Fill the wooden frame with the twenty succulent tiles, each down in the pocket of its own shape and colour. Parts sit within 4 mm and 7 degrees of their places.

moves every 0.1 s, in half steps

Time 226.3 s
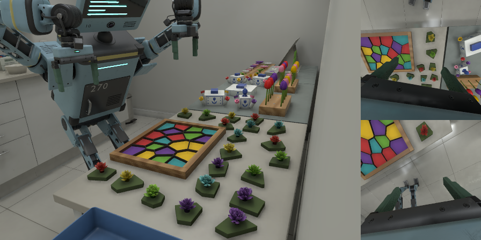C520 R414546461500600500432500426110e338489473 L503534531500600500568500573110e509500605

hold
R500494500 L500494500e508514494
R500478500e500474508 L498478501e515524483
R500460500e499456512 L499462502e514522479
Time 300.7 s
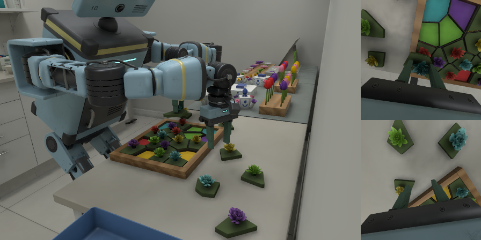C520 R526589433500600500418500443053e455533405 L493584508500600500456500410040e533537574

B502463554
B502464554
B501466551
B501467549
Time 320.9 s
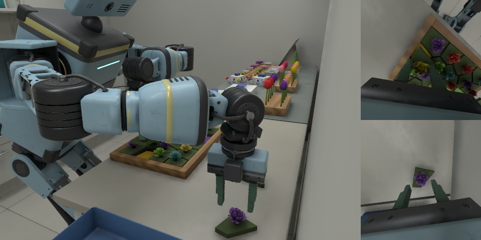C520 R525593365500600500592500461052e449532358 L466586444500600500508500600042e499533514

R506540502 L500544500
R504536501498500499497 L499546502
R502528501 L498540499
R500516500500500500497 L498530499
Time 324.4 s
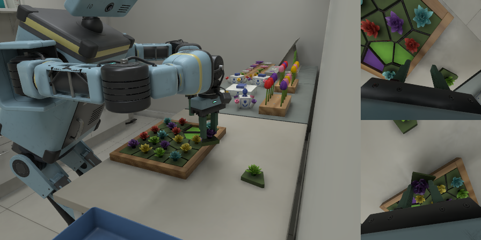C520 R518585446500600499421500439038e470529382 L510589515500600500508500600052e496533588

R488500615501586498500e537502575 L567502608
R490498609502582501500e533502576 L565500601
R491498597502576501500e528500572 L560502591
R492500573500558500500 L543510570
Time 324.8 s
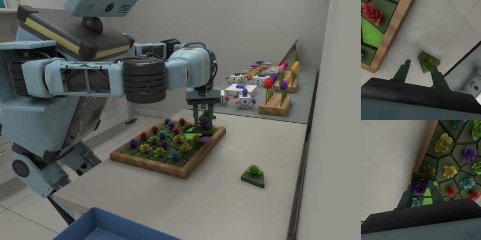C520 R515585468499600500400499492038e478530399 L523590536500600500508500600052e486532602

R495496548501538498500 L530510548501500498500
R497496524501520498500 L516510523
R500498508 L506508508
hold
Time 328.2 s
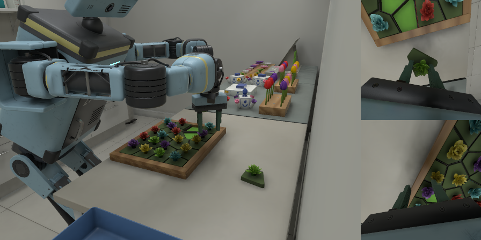C520 R522590460500600500404500472053e478532398 L520585523500600500436500577037e491531596

R546500411500430500500e485494458 L478500430502412501500e533496449
R546500409500428500500e487492465 L478500431500410500500
R546500409500428500500e488496470 L478500431498410499500
R546502409500428500500e489500474 L478500430500410500500
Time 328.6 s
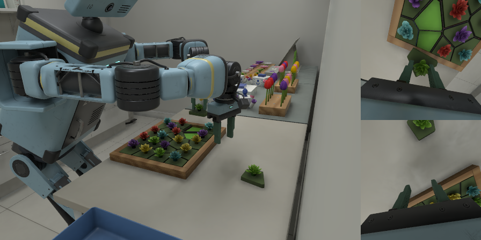C520 R532590441499600501431500428053e475532390 L515585508500600500402500521037e497530585

R546502409500428500500e491500481 L478500431500412500500
R546500409498428499500 L478500431500410500500
R546500411498430499500 L478500431500410500500
R541502420500436500500 L479500434500414500500
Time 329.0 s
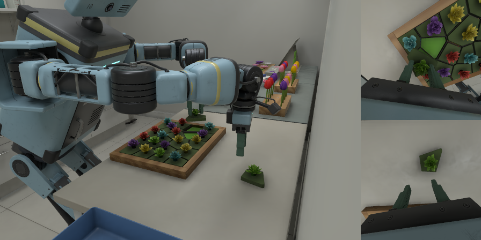C520 R542590422499600500476500403053e473532387 L510585493500600500410500457037e503531571

R536502429500442500500 L481500434500418500500
R527506447501456498500 L482500445500430500500
R518508466499472498500 L488498461500450500500
R509508482498484499500 L493496479500470500500
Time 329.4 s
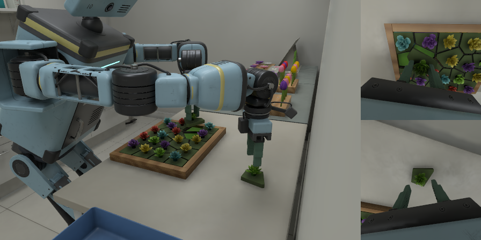C520 R547591412500600500504500400053e473533388 L507584482500600500438500422037e505532560

R505506495 L496498491498486499500
R502504499500498500500
R500502500 L500500500500500500500
hold
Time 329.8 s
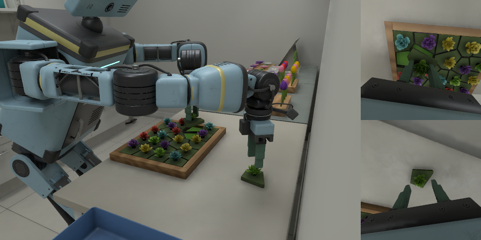C520 R548592411500600500506500400053e474533389 L507584481500600500441500419037e505532559

hold
hold
R498514501500500500497 L499516502
R495530503500500500496 L498534501
R495538503 L498546501
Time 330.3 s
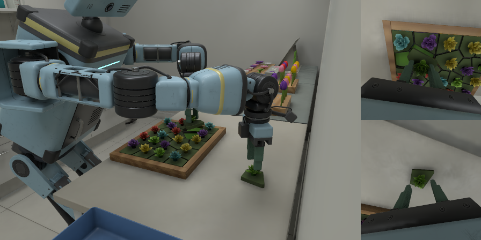C520 R547595412500600500506500400049e474535389 L507588482500600500441500420037e505534559

R497536503500500500497 L499546502
R498528501e501506502 L499540502
R500516500500500500497 L500530500
R502506501 L500520500
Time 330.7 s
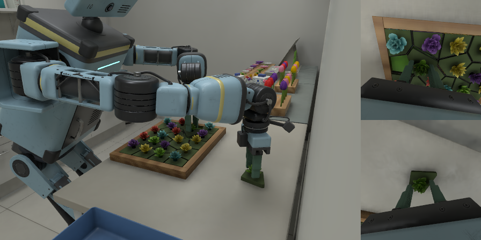C520 R547601412500600500506500400043e474537389 L507596482500600500441500420037e505538559

R500502500500500500497 L500512500e501498498
R500500500 L500506500
R500498500500500500497
hold
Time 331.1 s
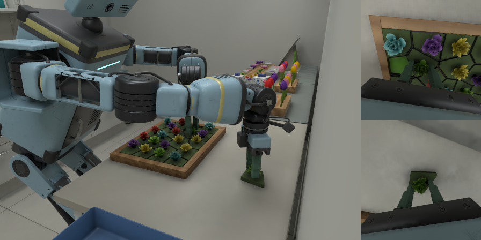C520 R547601412500600500506500400038e474537389 L507598482500600500441500420037e505538559

R500500500500500500497
hold
R500500500
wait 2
L500500500500500500507
hold
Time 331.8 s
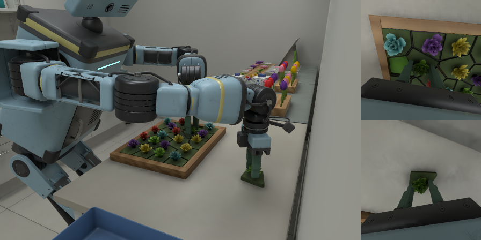C520 R547601412500600500506500400037e474537389 L507598482500600500441500420044e505538559

hold
hold
R500488500 L500490500
R499466502 L500474500
R494444513501506498500 L501462504
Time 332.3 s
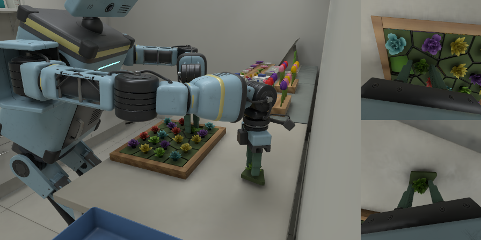C520 R547599412500600500506500400037e474536389 L507597482500600500441500420044e505537559

R486430534500516500500 L499462510
R474434561500530500500 L498470531502500501509
R461458593500544500500e501476502 L498486560
R452482611500554500500e505486512 L495496590
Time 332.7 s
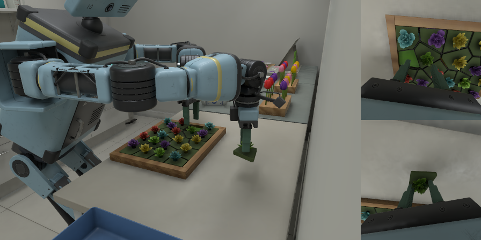C520 R541586424500600500485500401037e473530388 L506589489500600500440500420053e504534566

R448494620500558500500e512494524 L494500610
R448498620500558500500e517498536 L493500621
R448500620502558501500e516500540 L492500624
R449498621502558501500e519500551 L492500624
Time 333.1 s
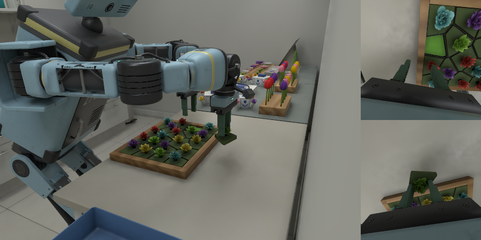C520 R530585450501600500446500416037e476529394 L505589514500600500441500420053e494533590

R448500620502560501500e521500560 L492502624
R448500620500560500500e518500567 L495500623
R448500620500558500500e517500573 L495498623
R449500616502556501500e515502579 L494500619
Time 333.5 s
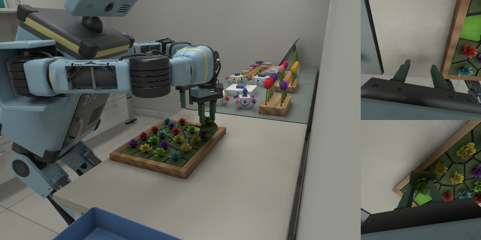C520 R518585476500600500415500447037e480529409 L504589541500600500440500420053e475532613

R453500609502554501500e511500580 L492502610
R462496591500546500500 L494506590500498500500
R471498567500534500500 L497512563
R483496539502520501500 L500510537
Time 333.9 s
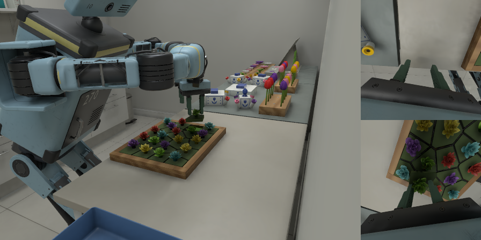C520 R510584496500600500402500478037e482529424 L502591560500600500441500419053e458531623

R493498517502508501500 L502508515
L501506502
hold
R500498500500500500500
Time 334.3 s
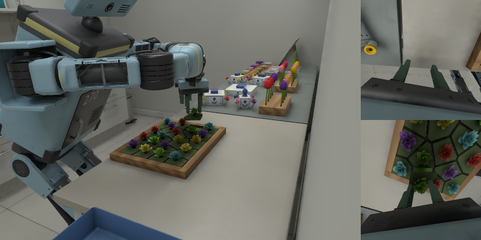C520 R509584498500600500402500482037e482529425 L502592562500600500441500419053e456531624

L500500500
hold
R501510498
R501526498
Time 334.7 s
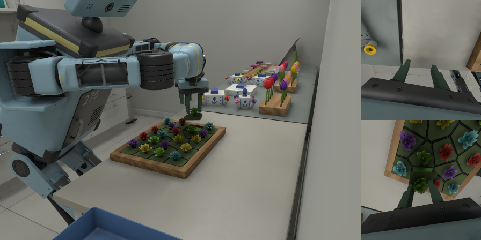C520 R509584498500600500402500482037e482529425 L502592562500600500441500419053e456531624

R500540500
R502546501
R502544501
R499536502
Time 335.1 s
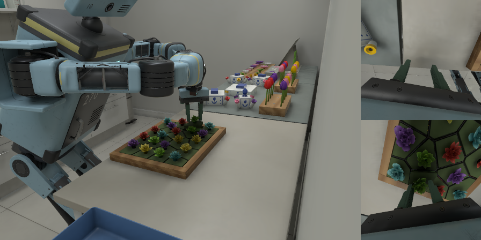C520 R509593498500600500402500482037e482534426 L502592562500600500441500419053e456531624

R499526502
R500516500
R500510500
hold
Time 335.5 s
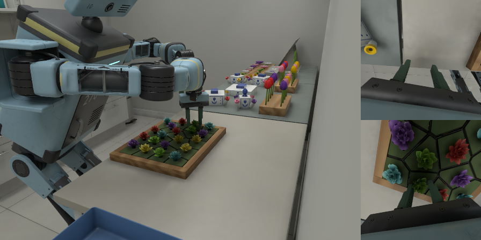C520 R509598498500600500402500482037e481537426 L502592562500600500441500419053e456531624

hold
R500500500498500499507
hold
hold
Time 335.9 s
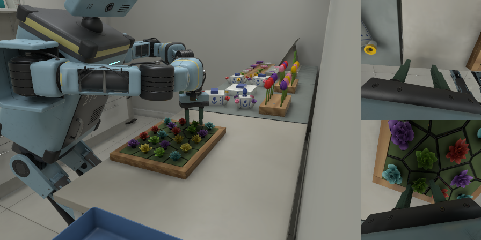C520 R509598498500600500402500482044e481537427 L502592562500600500441500419053e456531624

hold
R500498500
R500482500e501484496
R501464498e502474494
R498460491e501476488
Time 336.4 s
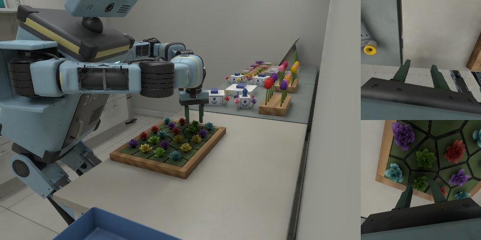C520 R509594498500600500402500482044e482534426 L502592562500600500441500419053e456531624

R497466481500500500516e500480477
R491482452e499488450
R483492420e495494415
R478500394e487498392
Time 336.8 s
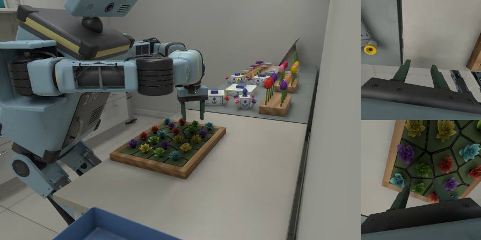C520 R507590488500600499402500482060e481531415 L502592563500600500441500419053e456531624

R476500379e474498376
R475500375e464498376
R474502372e455498379
R473500374e448496390
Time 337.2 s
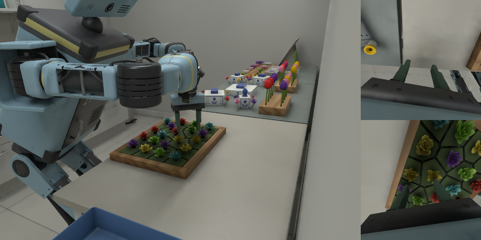C520 R502590462501600500402501482060e474530389 L502592562500600500441500419053e456531624

R473498374e437496391
R475490381e432492402
R478478394e434488417
R483450418e443474436
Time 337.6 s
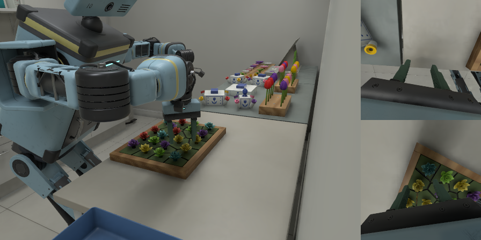C520 R497587436501600500402501482060e460529368 L503592562500600500441500419053e456531624

R488428445e459466460
R495424474e482462484
R498444491
R501468498
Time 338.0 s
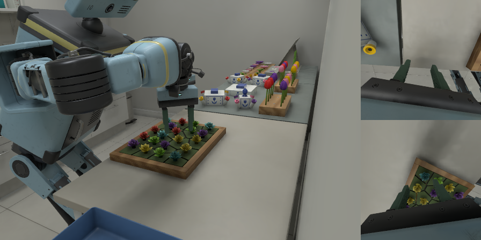C520 R495574429501600500402500482060e455522363 L502592562500600500441500419053e456532624

hold
hold
hold
hold
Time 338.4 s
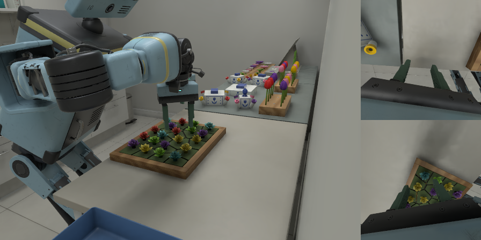C520 R495572429500600499402500482060e455521363 L502592562500600500441500419053e456531624

hold
hold
hold
hold
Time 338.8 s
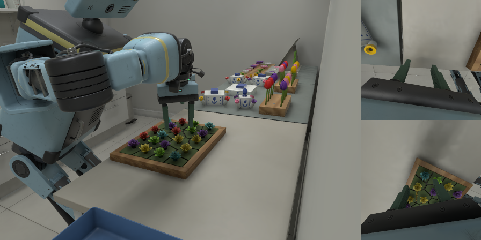C520 R495572429500600499402500482060e455521363 L502592562500600500441500419053e456531624

done
